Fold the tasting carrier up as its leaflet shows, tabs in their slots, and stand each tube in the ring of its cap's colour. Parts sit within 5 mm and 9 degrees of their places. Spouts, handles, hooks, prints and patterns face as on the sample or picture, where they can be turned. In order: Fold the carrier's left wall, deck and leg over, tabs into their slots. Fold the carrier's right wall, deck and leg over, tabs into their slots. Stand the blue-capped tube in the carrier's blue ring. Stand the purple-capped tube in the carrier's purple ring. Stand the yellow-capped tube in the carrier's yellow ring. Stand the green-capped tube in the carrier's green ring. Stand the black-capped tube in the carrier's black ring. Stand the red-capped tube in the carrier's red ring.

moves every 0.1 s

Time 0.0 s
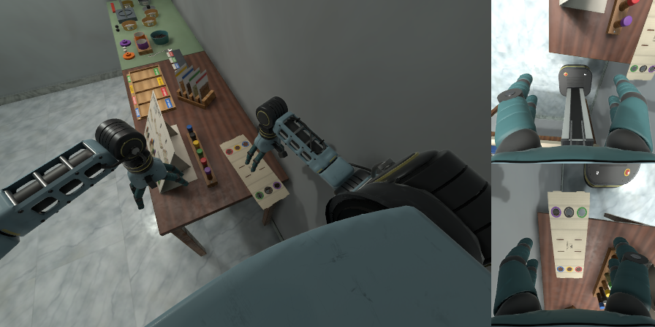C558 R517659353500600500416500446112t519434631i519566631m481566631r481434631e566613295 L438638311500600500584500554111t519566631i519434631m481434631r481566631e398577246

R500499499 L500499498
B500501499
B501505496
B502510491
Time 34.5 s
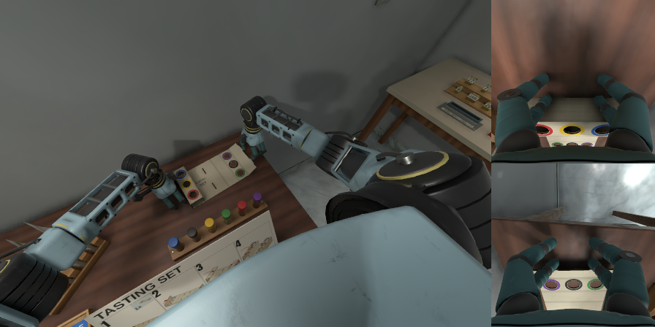C558 R504672370500600500557500418045t519470631i519531631m481531632r481469631e555603314 L435674322511599508443500582068t519542631i519457631m481457631r481542631e413595246

R487487489
R485485488
R479487485
R473490481m500499499
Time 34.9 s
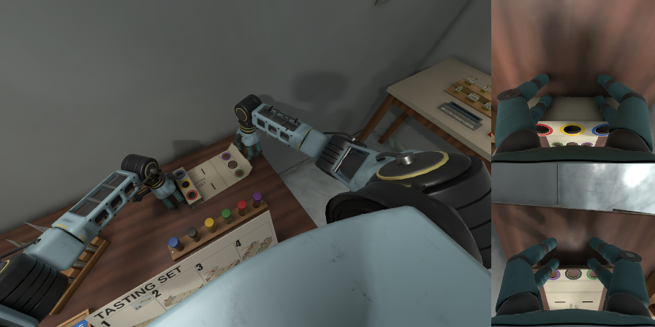C558 R500668367500600500557500418045t519470631i519531631m481531631r481469631e555603314 L435674322511599508443500582068t519542631i519457631m481458631r481543631e413595246

R466498475
R466504474 Lr500499500
R483500487 Lm500501499
R505491503
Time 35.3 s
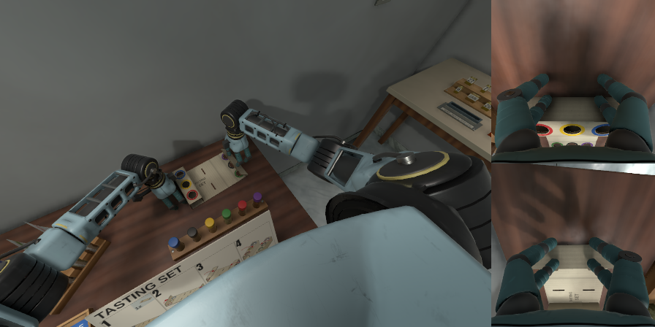C558 R490668360500600500557500418045t519470631i519531631m481530631r481469631e550605313 L435674322511599508443500582068t519542631i519457631m481458631r481542631e413595246

R522491515
R527499517m500500501
R520514512501500498500
R509524504502500497500 Lm500500501
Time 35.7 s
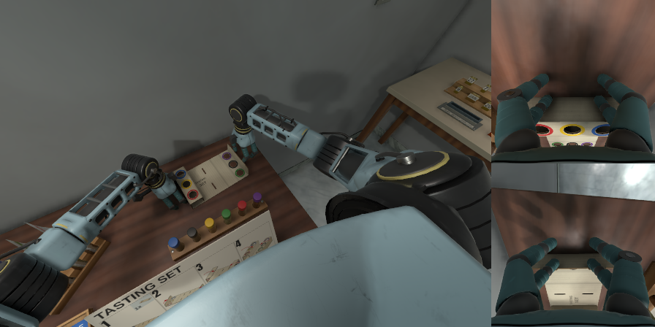C558 R497666365500600500557500418045t519469631i519531631m481530631r481470631e554603314 L435674322511599508443500582068t519542631i519457631m481458630r481542631e413595246

R498526498
R493521494
R489512491
R488504490
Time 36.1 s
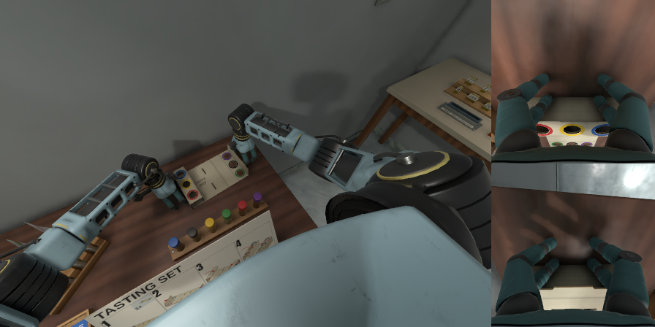C558 R496674365502600501557500418045t519470631i519531631m481530631r481470631e551605313 L435674322511599508443500582068t519542631i519457631m481458631r481542631e413595246

R488502490
R488502491m500501500
hold
hold
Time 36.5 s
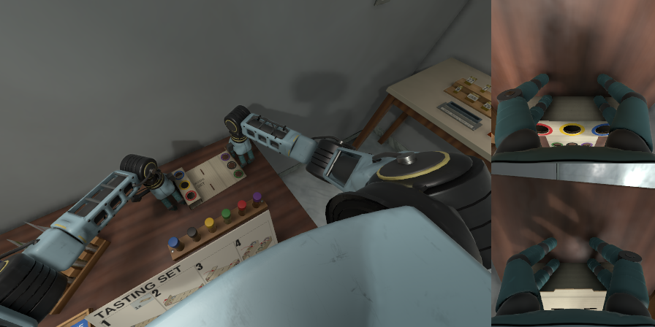C558 R494675363503600502557500418045t519470631i519531631m481530631r481470631e549605313 L434674322510599507443500582068t519542631i519457631m481458631r481542631e412595246

R493502494500500500500r500499500
Lm500499500
hold
Rr500499501
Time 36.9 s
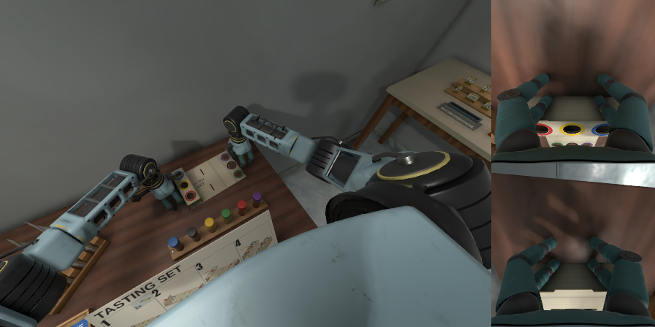C558 R494675363504600502557500418045t519470631i519531631m481530631r481470631e549605313 L434674322510599507443500582068t519542631i519457631m481458631r481542631e412595246

R493499494
R492494493499500502500
R491489492498500503500r500498501
R489484492 Lm500500499
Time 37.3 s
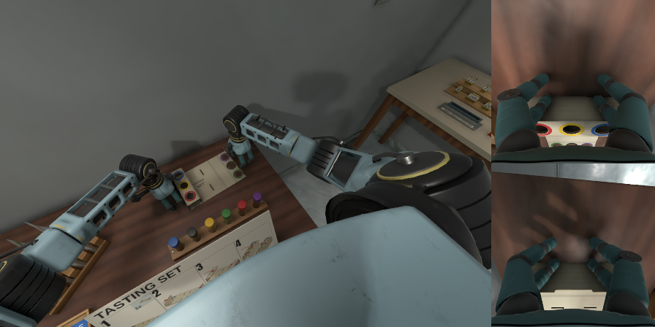C558 R494673363503600502557500418045t519470631i519531631m481530631r481470631e550605313 L434674321510599507443500582068t519542631i519457631m481457631r481541631e412595246

R489482491498500503500 Lr500501501
R490482492498500503500
R490484492m500502500e497501499
R489487492
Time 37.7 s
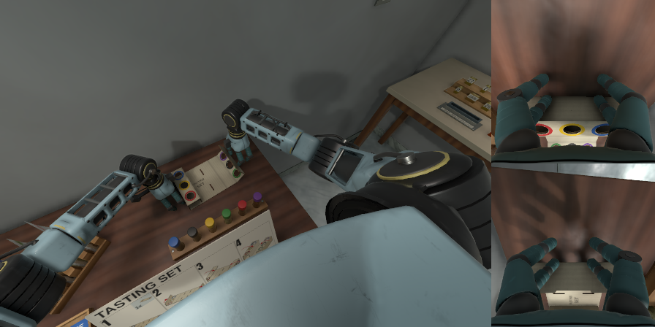C557 R492667362500600501557500418045t519470631i519531631m481530631r481470631e551604314 L434674322510599508443499582068t519542631i519457631m481458630r481542631e413595246

R486490489 Lm500500501
R482493486
R481496485r500498500 L503499500500500499500
R487496490m500501501
